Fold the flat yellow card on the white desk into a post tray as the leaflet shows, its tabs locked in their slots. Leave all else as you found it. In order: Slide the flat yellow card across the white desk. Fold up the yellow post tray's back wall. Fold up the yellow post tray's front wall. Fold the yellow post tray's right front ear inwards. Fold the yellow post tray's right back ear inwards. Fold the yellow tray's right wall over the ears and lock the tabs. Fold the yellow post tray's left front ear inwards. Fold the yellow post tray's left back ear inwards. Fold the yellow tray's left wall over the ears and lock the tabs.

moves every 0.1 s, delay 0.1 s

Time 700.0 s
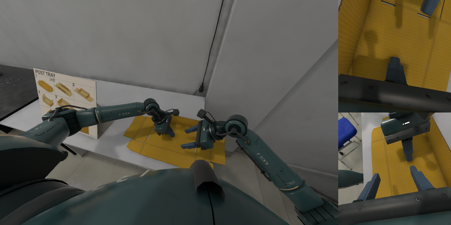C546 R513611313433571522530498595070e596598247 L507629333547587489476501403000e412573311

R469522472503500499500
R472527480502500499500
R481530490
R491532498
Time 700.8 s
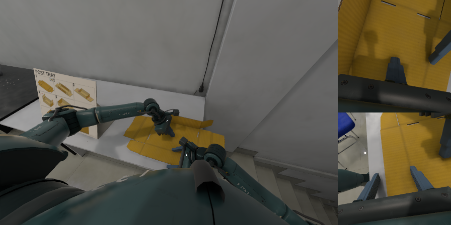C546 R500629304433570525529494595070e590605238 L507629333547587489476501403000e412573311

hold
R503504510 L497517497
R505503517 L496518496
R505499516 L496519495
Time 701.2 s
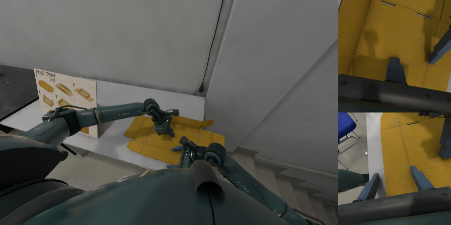C546 R501629306433570524529495596071e590604240 L507630334548587490476502403000e411573311

R502496507501501499500 L496520494
R500494501
R499496497
R499504497
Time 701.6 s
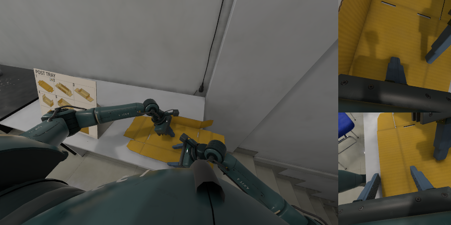C546 R501628306434571525530494595070e590604240 L507629333548587490476503403000e411573311

R500509499
R501507505
R502504508
R503503510
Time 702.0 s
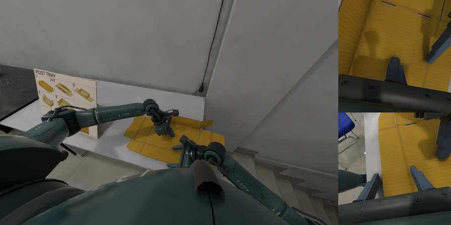C546 R501629306433570524529495596071e590604240 L507630334548587491476503403000e411573311

R503501510
R503497508
R502491507503501499500
R503481509507501498500
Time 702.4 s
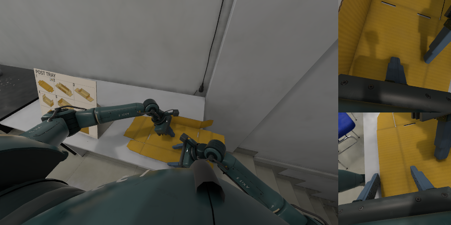C546 R501628307433571524529495596071e590604241 L508629333548587491476503403000e411573311

R504474513511501497500
R506472519515501496500
R508474526516502495500
R510482533514502496500
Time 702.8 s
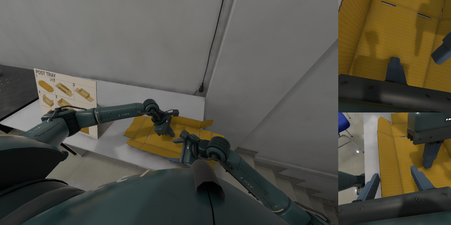C546 R502617311437569536528477593072e591602244 L508630334548587491476503403000e411573311

R512491538510502497500
R512501538506501498500 L496519495
R512509537 L496519496
R512519534498501500500 L496518497
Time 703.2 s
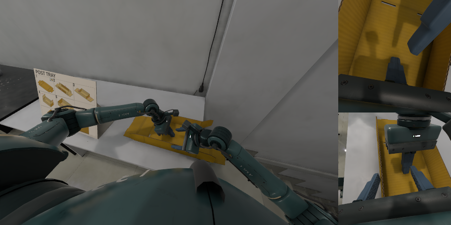C546 R507615325439567542528468591070e591600250 L508629334548587490476503403000e411573311

R510527527494501501500e493500509 L497517497
R507528517495501501500 L497516498
R506529513498501499500
R506527511
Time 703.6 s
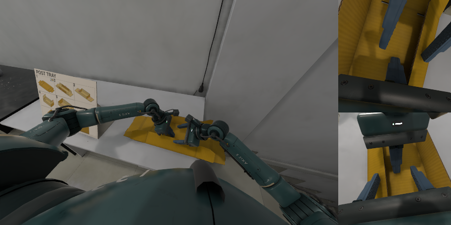C545 R508621331434566536528477593071e590599254 L507630334548587490476502403000e412573312

R505525509 L497516498
hold
hold
hold
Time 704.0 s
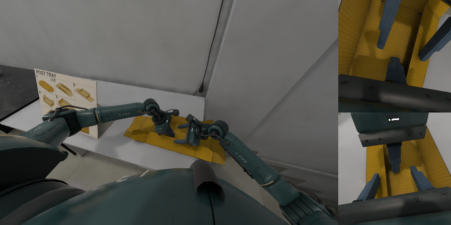C545 R509622332434566535528479594071e590599254 L508629334548587490476502403000e412573312

R504520507502502495500
hold
hold
hold
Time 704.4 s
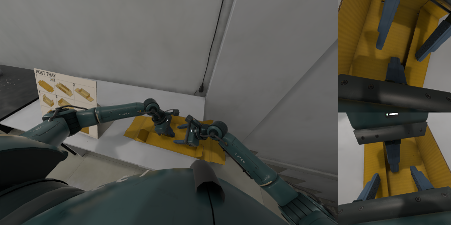C546 R509623332435567536529478593070e589600254 L508629334548587490476502403000e412573311

hold
hold
R504517504
R504520504
hold
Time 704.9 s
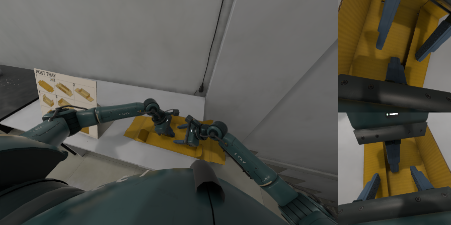C546 R508623332435566536529478593070e589600253 L508629334548587490476502403000e412573312

R504518503
R504506499
R503492494501501495460
R501478490500501497460
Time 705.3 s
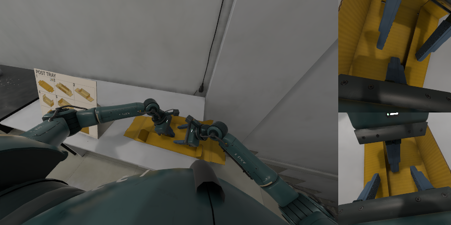C546 R509623331436568536529478593070e590599253 L508629333548587489476501403000e412573311

R502470486498501499460
R508472479495501500460
R514477472493501501460
R519487464492502500460
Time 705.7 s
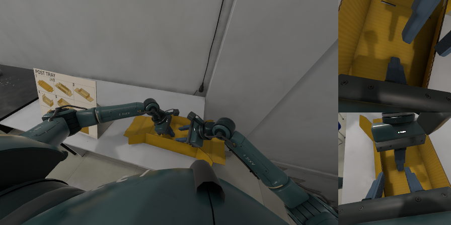C546 R511611322437570533530482594037e596597251 L508629333548587489476501403000e412573311

R522497460491504498500
R524502458491505498500
R524504457492504498500
R524507458492504498500e521492463
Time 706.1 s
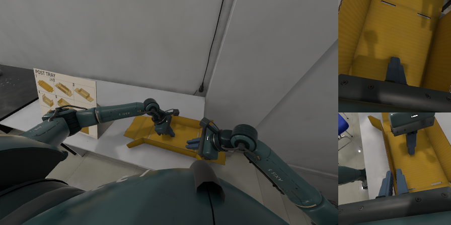C546 R521609304440575529536493593001e606594238 L508629333548587489476501403000e412573311

R522512463492504498500
R514525476495502498500
R506534489
R502525497
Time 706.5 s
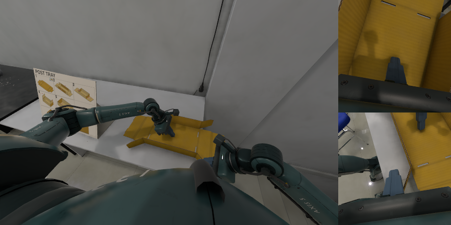C546 R529616291444579525540500592000e611591224 L507629333548587489476501403000e412572311

R501510500
hold
hold
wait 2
R500501502
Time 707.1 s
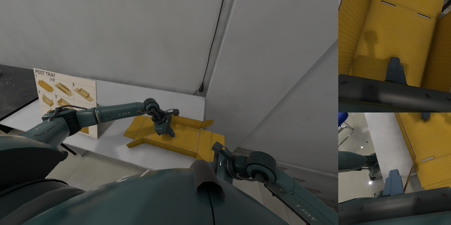C546 R529621290444579525540500592000e611591223 L508629333548587489476501403000e412572311

R500501503
hold
hold
hold
R518501510500502500500
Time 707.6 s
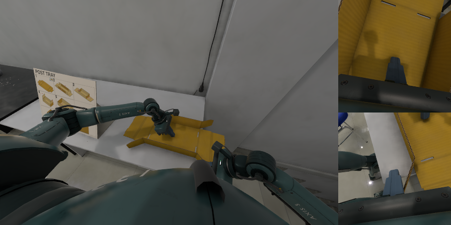C546 R529621291444579525540500592000e611592223 L508629333548587489476501403000e412572311

R534501520500503500500
R531500531500503500500
R519500539500504500500
R502499543500504500500 L497515498
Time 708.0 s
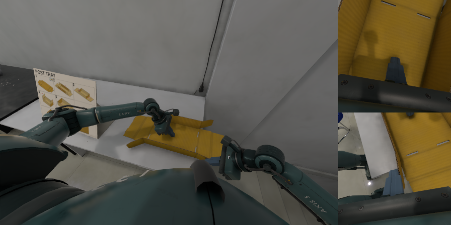C546 R540620300445579527543500590000e614588227 L507629333548587489476501403000e412572311

R485499540500504500500
R470499530500503500500
R462500518500503500500
R461502502500504500500
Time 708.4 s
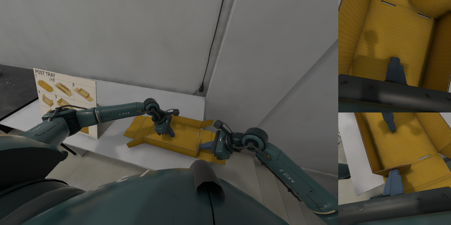C546 R532620315446579529548500588000e604595241 L507629333547587489476501403000e412572311

R465503492500504500500
R478503492500503500500
R494499498500503500500
R508485508500504500500
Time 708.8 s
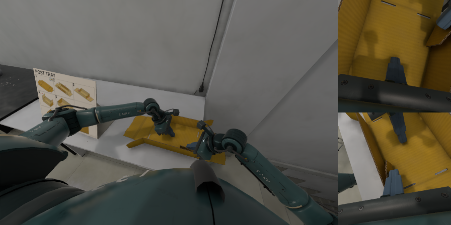C546 R520620313448579532552500585000e598599242 L508629333548587489476501403000e412572311

R518471519500505500500
R524473530500506500500
R527484539499507500500
R528493545499507500500
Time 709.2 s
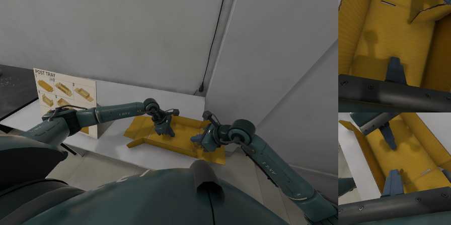C546 R528610322451579537559499581000e601594249 L508629333548587489476501403000e412572311

R528499548500506500500e496493518
R528501549501506500500
R528502549500506500500
R529503548500507500500
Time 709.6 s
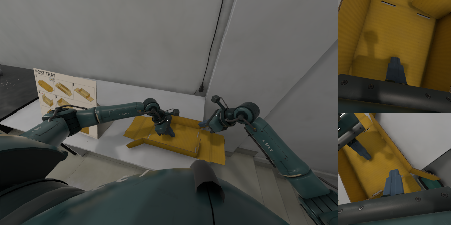C546 R540609342454579541566500575000e599590258 L507629333548587489476501403000e412573311

R527508544500507500500
R519523530
R512535511
R514528486
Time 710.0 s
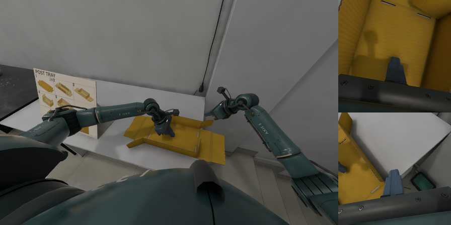C546 R550616358457579544571501570000e596589263 L508629333548587489476501403000e412573311

R517513467
R508504459500501500500e518510461
R494502458500501500500
R478501466
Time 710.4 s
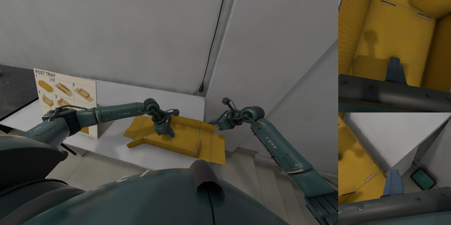C546 R554620344457579545572500569000e603593248 L507629333547587489476501403000e412573311

R466500477
R458500493499501500500
R458500508
R465502522
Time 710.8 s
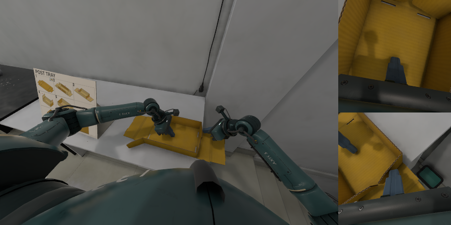C546 R537620337458579545573500568000e597596250 L507629333547587489476501403000e412572311

R475503529500501500500
R487502521
R497498507500502500500
R504484494499507500500
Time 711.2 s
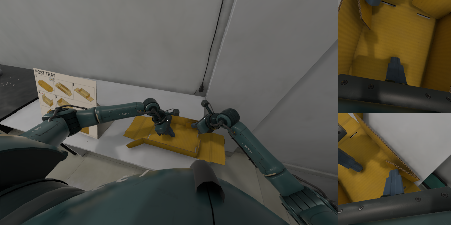C546 R530620345459579546574500567000e591596257 L508629333548587489476501403000e412572311

R510470486499513500540e504501493
R516473482499516499500
R521485482498517499500
R525495485498517499500
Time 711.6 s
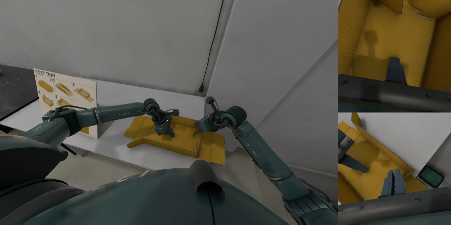C546 R536610338469580552586500551012e593597253 L508629333548587489476501403000e412573311

R527501486498518499500
R529503485498518499500
R530504484498518500500
R528506485498517500500
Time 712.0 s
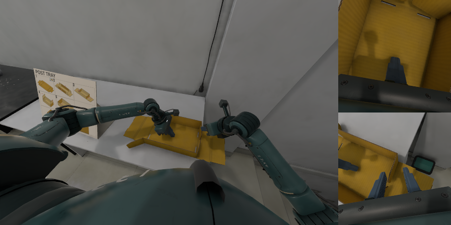C546 R548610331484581556597500526040e597599245 L508629333548587489476501403000e412573311

R525507486498517500500
R523510488498517502500
R521513489499516506500e500507476
R517516490500515509500e498508472
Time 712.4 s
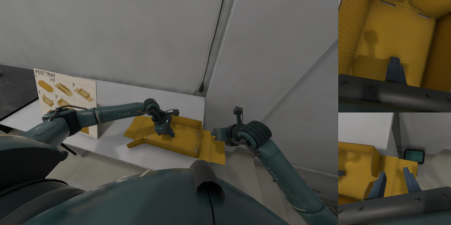C546 R560614324497582557600506497040e598600235 L508629333548587489476501403000e412573311

R514519491500514510500
R512521493500514510500
R510521494500513510500
R507519495501511508500
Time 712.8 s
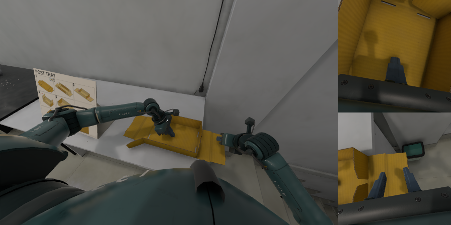C546 R565621321496582558596519479040e596603224 L507629333547587489476501403000e412573311

R505517497501508505500
R502517499500504503500
R500517500
R500511501
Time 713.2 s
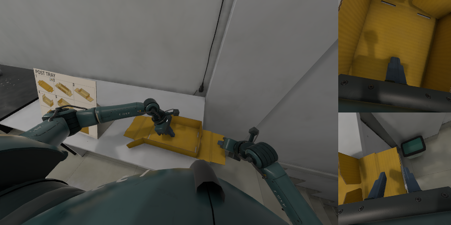C546 R567628319496581559592526470040e594604219 L508629333548587489476501403000e412573311

hold
hold
R500501501
R499501501
R494501503
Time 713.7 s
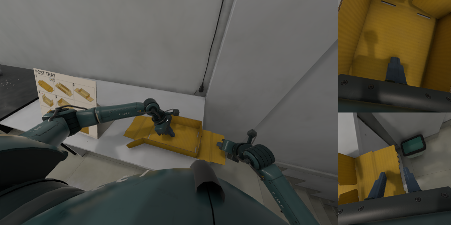C546 R566630319496581559592526470040e594604219 L508629333548587489476501403000e412573311

R489499505 L498516498
R490492505499500497500e501500515 L499517497
R490484505498499495500e516490525
R486479506498499494500e524482536
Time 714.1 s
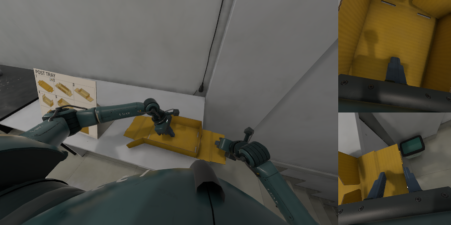C546 R564626320501582557593520469042e596603225 L507629334547588490476501403000e412572311

R481478507498499493500e521480543
R477481508498499494500e510484544
R477487508498498495500e502488538
R494500503498498495500e506489518
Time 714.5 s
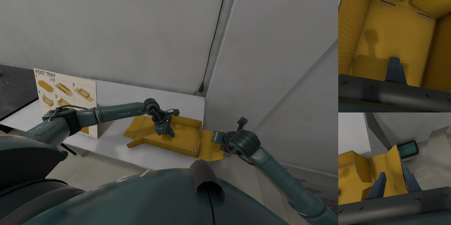C546 R557617323511583554595508469041e602596243 L508629333547588490476502403000e412572311

R517511496497499495488e517487497
R533512490498500497500e526484480
R539509488
R536508489500500499500
